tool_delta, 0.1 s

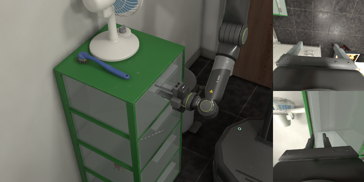R 29 1036 1114, -83 0 56, 0 100 0, 28. L 416 897 569, 0 100 0, 83 0 -55, 110. Camera 1884, -4 68 73, 100 5 0

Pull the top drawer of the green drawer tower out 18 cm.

R500500500500500500472 L500500500
